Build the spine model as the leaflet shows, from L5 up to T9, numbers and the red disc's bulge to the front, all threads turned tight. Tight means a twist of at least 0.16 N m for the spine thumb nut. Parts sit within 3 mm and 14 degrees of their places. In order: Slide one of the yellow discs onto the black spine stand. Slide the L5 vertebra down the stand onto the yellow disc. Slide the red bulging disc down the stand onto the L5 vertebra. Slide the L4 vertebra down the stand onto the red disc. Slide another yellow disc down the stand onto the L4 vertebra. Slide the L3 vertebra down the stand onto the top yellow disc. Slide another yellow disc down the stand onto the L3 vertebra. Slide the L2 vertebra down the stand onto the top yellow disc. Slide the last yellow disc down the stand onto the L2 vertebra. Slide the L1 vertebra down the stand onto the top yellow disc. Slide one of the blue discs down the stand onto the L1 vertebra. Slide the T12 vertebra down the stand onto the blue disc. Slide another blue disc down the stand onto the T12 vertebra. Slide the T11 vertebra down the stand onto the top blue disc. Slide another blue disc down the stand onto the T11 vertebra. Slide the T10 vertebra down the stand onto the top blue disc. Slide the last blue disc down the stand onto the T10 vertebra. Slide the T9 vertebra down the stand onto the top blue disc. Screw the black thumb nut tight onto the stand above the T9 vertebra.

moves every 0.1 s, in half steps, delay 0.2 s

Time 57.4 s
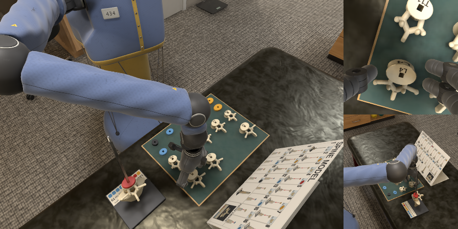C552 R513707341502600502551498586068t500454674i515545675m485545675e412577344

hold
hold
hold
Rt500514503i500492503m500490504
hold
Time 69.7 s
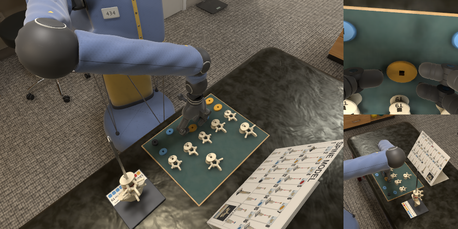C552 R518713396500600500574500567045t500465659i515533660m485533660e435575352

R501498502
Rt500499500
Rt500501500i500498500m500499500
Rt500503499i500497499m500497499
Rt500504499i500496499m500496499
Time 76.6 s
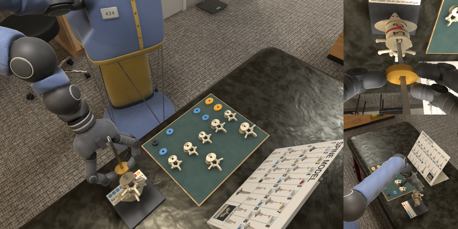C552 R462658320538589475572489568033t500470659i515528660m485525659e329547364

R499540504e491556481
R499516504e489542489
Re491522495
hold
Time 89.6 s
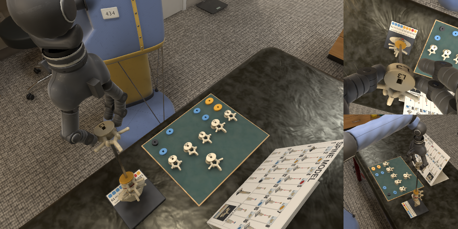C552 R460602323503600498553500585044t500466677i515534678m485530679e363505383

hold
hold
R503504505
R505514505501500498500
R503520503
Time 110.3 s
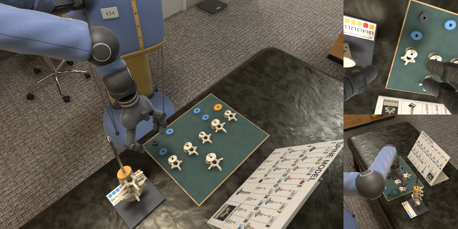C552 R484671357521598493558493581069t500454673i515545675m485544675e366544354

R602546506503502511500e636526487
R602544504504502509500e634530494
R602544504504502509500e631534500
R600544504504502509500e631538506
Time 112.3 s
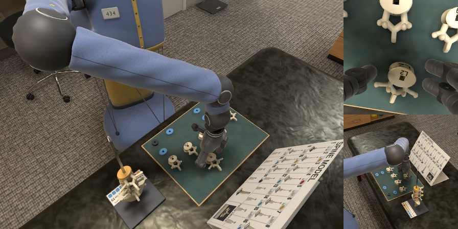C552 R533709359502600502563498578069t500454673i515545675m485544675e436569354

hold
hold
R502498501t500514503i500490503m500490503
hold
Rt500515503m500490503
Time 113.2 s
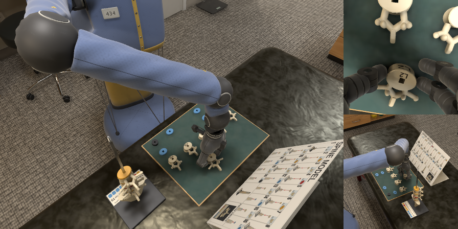C552 R533709359502600501563498578041t500470677i515535678m485532679e436569353

Rt500506499m500483497
Rt500509498m500482496
Rt500511497m500480494
Rt500514496m500479493
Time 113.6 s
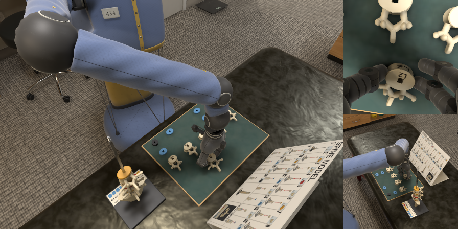C552 R533709359502600501563498578040t500469677i515535678m485527679e436569353

Rt500516495
Rt500503499m500497498
Rm500498499
R501496502t500502500m500497499
R501480502
R501462502m500495499
R499446502
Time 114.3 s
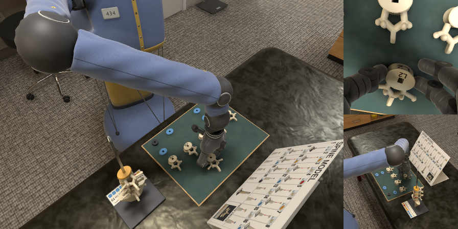C552 R533709359502600501563498578041t500469677i515535678m485529679e435568354

R499442502e488468505
R499462502e497478505
R501486502e501494502
Re504502501
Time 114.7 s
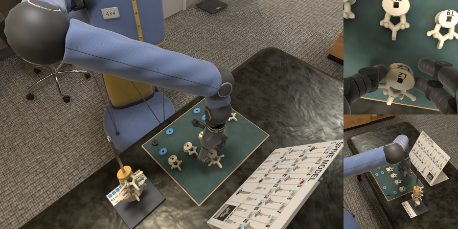C552 R533698359502600501563498578041t500469678i515535678m485529679e433562355

hold
R498492501
R485464494
R471434486500498500500
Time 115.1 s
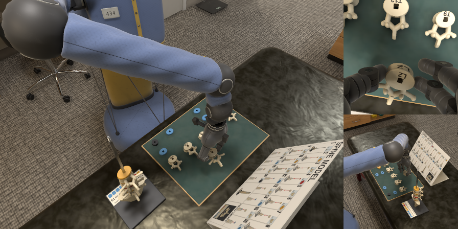C552 R533698359502600501563498578041t500469678i515535678m485529679e433561355

R460412481e446446502
R456406480500496500500e443440505
R458404478498496499500e444440510
R458406480500496500500e445444512
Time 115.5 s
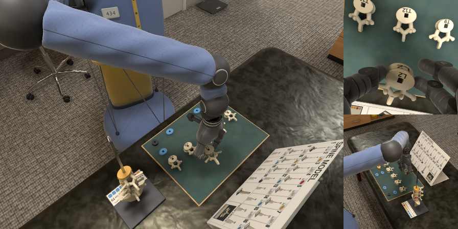C552 R526684355502600501562498579041t500469678i515535678m485529679e422550355

R458406480499496502500
R456404478499496502500
R456404478499496502500
R456404478500496500500e451448522
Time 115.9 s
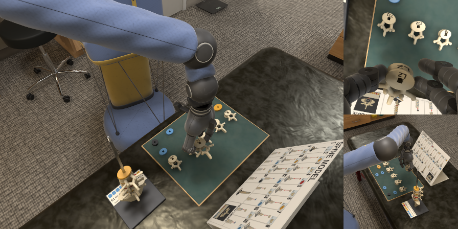C552 R516663351503600500559498581041t500469678i515535678m485529679e409537359

R458404478499496502500e452448524
R458404480499496502500e456452526
R458404480e458454526
R456404478499496502500e459454528
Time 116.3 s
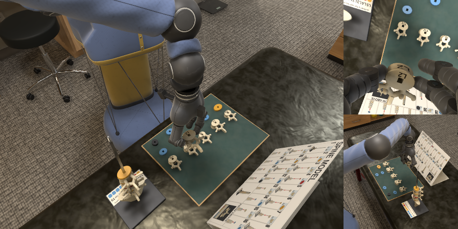C552 R506643346503600500556498583041t500469678i515535678m485529679e397525364

R456404478e461456531
R456406478499496502500e465458532
R458406480499496502500e468460533
R454406479499496502500e468462533
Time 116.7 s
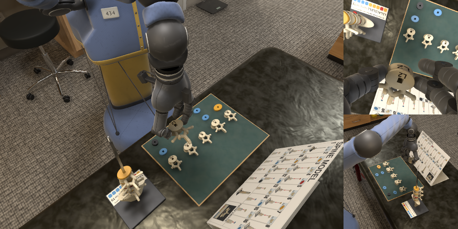C552 R496623340503600500554499584041t500469678i515535678m485529679e387515371

R445414473499496502500e465466532
R436426468500496500500e464456542
R425444463e461456545
R418460459e456474532
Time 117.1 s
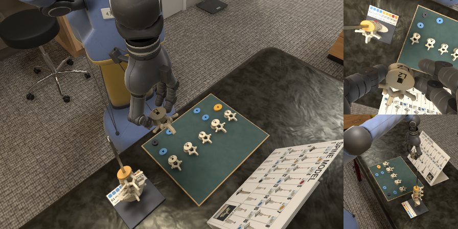C552 R485604335504600499551499586041t500469678i515535678m485529679e377506379

R414482458e451494512
R420500460
R447518473
R474528489
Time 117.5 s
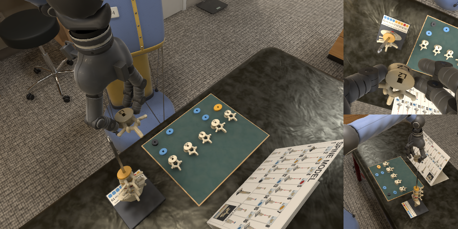C552 R466597325504600500551498586041t500469678i515535678m485529679e366503384

R494520500
hold
R501496504
hold
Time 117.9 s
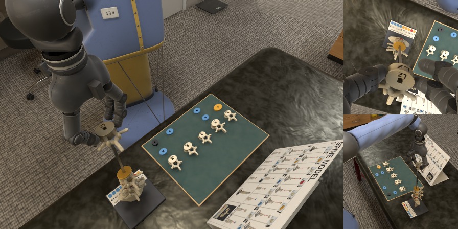C552 R461602322504600500551498586041t500469678i515535678m485529679e363505382

hold
hold
R502504501
R502512501
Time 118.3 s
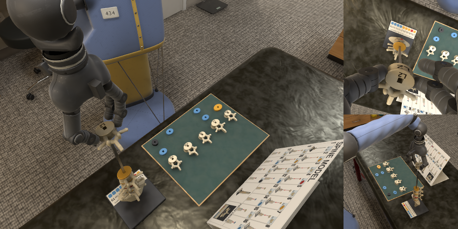C552 R460602322503600500551499586041t500469678i515535678m485529679e363505382

R500516500
R499516502
R501520504
R501526504
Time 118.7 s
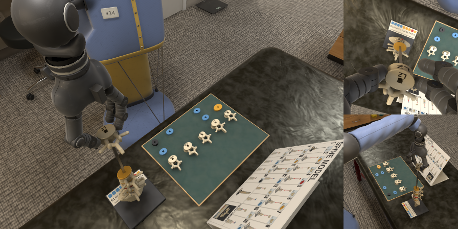C552 R461605322503600500551499586041t500469678i515535678m485529679e363507381

R501534504e498516485
R501540502498500499500e492520483
R501542504490500491500
R498544506480500482500e416556473
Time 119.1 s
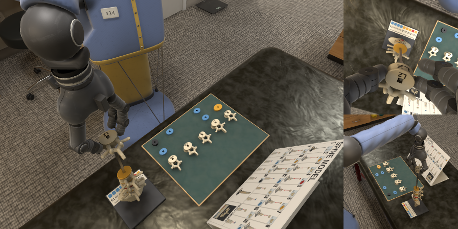C552 R461612322503600499551499586041t500469678i515535678m485529679e362510378

R494544507475500477500e396574470
R494548507474500474500e398574477
R498552508474500474500
R500556508477500477500
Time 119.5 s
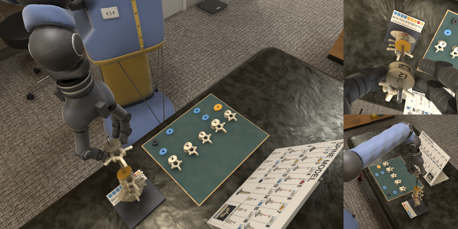C552 R460623322515598485551505586040t500469678i515535678m485529679e343522373

R500568506485500486500m500496499
R501582504m500497499
R501586502e494566461
R501578502m500498499e493568463
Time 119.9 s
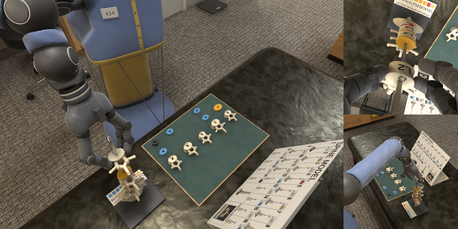C552 R460637322528592472552510585040t500469678i515535678m485529679e334534369

R499554504e494550476
R499532504
R501512504
hold
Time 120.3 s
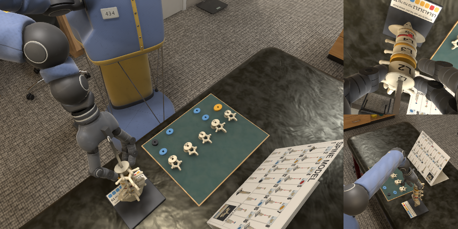C552 R460652322528592472553510585041t500469678i515535678m485530679e334543363

hold
Rt500493500i500506500m500505500
Rt500494500
Rt500494499m500505500
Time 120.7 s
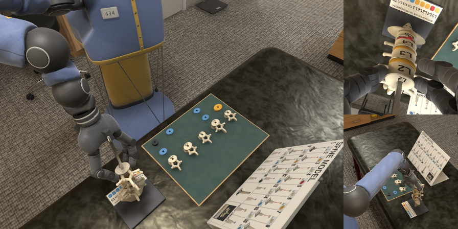C552 R460653322528592472552510585042t500468678i515535678m485530679e334544363

Rt500494499m500505500
Rt500494499m500505499
hold
Rm500504499
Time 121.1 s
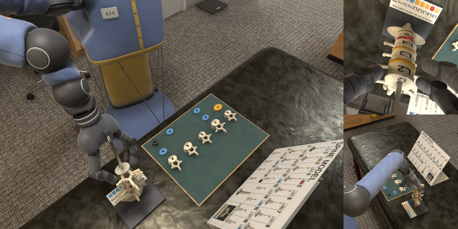C552 R460653322528592472552510585056t500460677i515540678m485536679e334544363

Rm500503500
hold
hold
R478490527t500501491i500498487m500498487
R458484555t500505486i500494482m500495482
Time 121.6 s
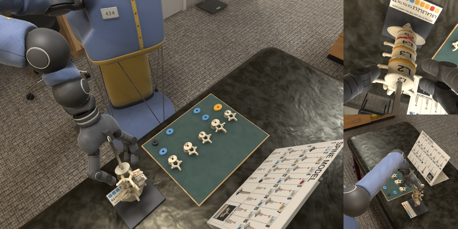C552 R460653322528592472552510585060t500458677i515540678m485540678e334544363

R465486576502504501500t500507483i500494484m500494484e465494522
R492496585503506503500t500506494i500503501m500504501e502482509
R532512581505510505500t500501501i500502503m500502503e551478487
R563526573509512506500t500496503i500499498m500499498e593478471
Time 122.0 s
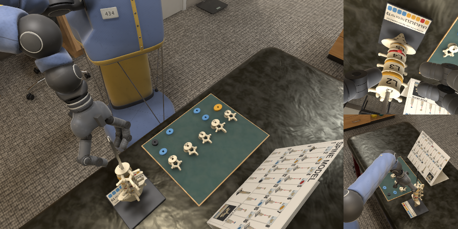C552 R454651337527592472554509583047t500465661i515534662m485534662e328542367

R577534568509512505500t500498497e610480469
R577532570509512505500t500501495i500499498m500499498e613484472
R574530571509512505500t500503496i500501500m500501500e614490475
R576528572507512504500i500499499m500499499e616496477
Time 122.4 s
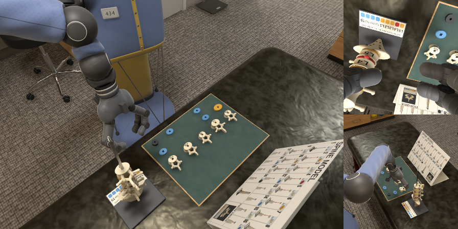C552 R469659352521595475562507578048t500463661i515534661m485534661e352536361

R575530570507514504500t500499502i500499499m500499499e615500481
R577530570510514503500t500501501i500498498m500498498e615504487
R577530570510512503500t500504498i500496498m500496498e612510491
R575530570507512504500t500501498i500500499m500500499e614516493
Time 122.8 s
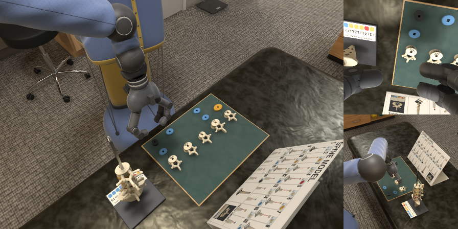C552 R485666367516597479570504572047t500464661i515533660m485533661e379535358

R575532570507512504500i500501500m500501500e613520497
R576532572508512502500i500502501e609522502
R576532572508512502500e608524506
R575530570508512502500e603528509
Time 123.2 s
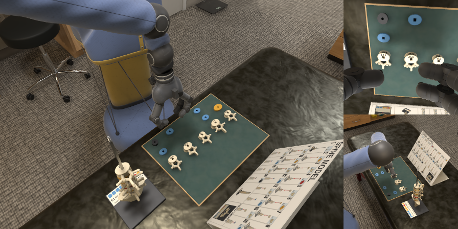C552 R501673382511598484576502565045t500466659i515533660m485533660e405537358

R575532570510512503500e601534510
R575532570510512503500
R575532570507512504500
R575532570507514504500e596540521
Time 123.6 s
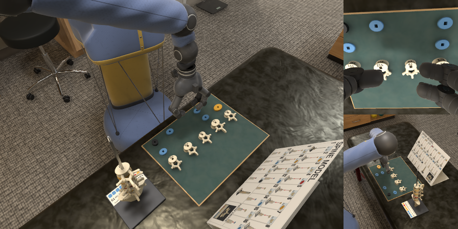C552 R518681397507599489582501557045t500466659i515533660m485533660e429543361

R577530570508514502500e589540524
R577530570508512502500e586544525
R575532568508512502500e583546528
R573532567508512502500e579548529
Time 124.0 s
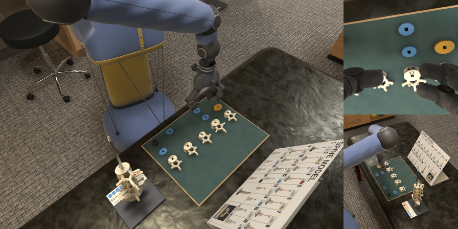C552 R534688412502600494587501549045t500466659i515533660m485533660e450552367

R563526558506510502500e567540528
R550520546504508501500
R526510528
R508502510502502499500
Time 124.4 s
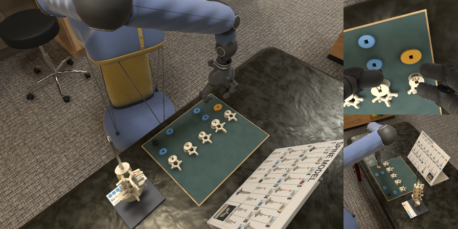C552 R548694424500600499591501541045t500466659i515533660m485533660e465560374

hold
hold
hold
hold
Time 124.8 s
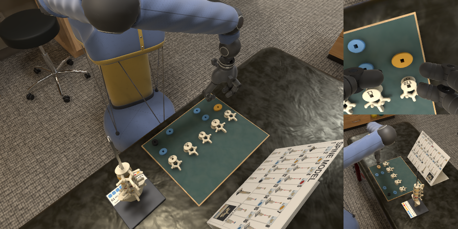C552 R549695425500600500591500541045t500466659i515533660m485533660e466561374

hold
R498498499
hold
hold
hold
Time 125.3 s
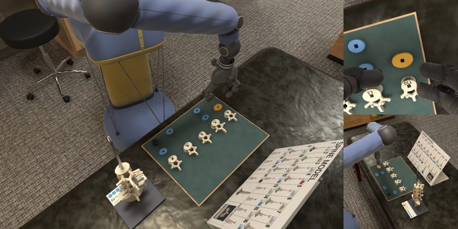C552 R548695425500600500591500541045t500466659i515533660m485533660e465561373

R503532503
R505566503498498499500
R503576503e525552500
R502566501500498500500e518542501
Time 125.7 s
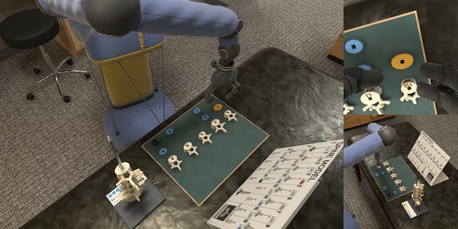C552 R549702425500600500591500541045t500466659i515533660m485533660e468566373

R499552502
R497540503
R498520501
hold
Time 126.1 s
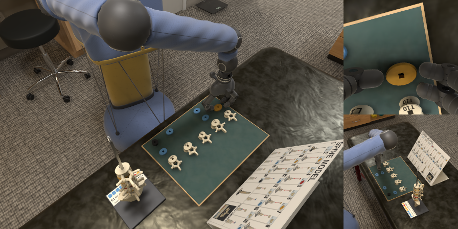C552 R549714425500600500591500542045t500466659i515533660m485533660e471574373

hold
Rt500507500i500492501m500492501
Ri500489501m500489501
Ri500490500
Rt500498500i500501500m500499500
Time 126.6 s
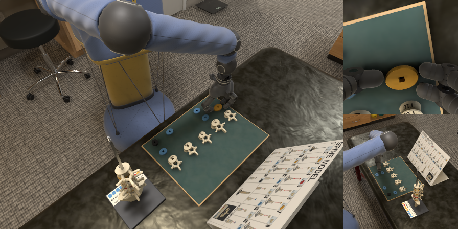C552 R549715425500600500591500542039t500468659i515530660m485530660e471575373

Rt500501499i500501499
Rt500503498i500499499m500499499
Rt500505498i500497499m500498499
hold
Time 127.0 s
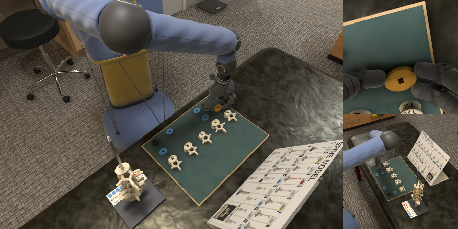C552 R549715425500600500591500542034t500470658i515527660m485526660e471575373

Rt500505499i500496499m500496499
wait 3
R501492502m500495499
R501480502
R500462500
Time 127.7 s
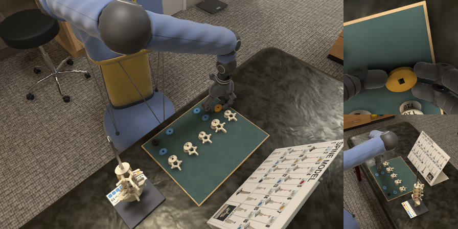C552 R549715425500600500591500542033t500471658i515526660m485526660e471574373

R500440500
R499444502e489462503
R499470502
hold
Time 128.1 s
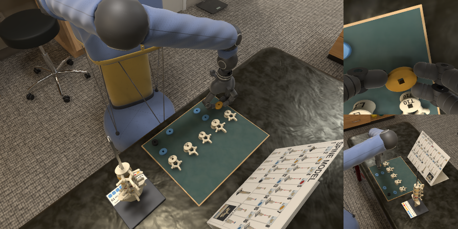C552 R549706425500600500591500542033t500471659i515526660m485526660e469567373

hold
hold
hold
R482472481500502500500
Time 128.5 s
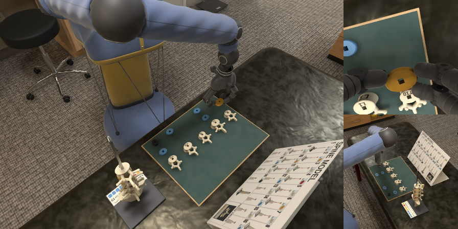C552 R549704425500600500591500542033t500471659i515526660m485526660e469567373

R463446459
R452430446500504500500
R449428441e425448472
R449426441499502502500e422446475
